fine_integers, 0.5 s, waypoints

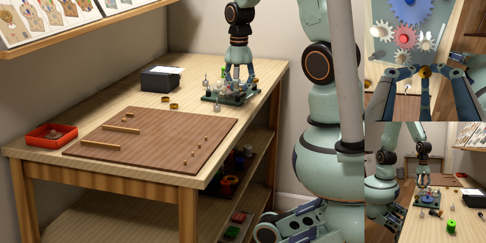R 260 -179 59, -1 0 -100, -90 43 1, 24, tips 0 -20 146, 17 10 146, -17 10 146. Base. Camera -100 1387 554, 32 -88 -36, -94 -33 -1
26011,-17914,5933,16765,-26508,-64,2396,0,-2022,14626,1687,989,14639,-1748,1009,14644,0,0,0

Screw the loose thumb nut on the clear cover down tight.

26009,-17910,5961,20894,-23390,-47,3409,0,-2619,14663,2161,1277,14684,-2252,1341,14700,-11,12,-1
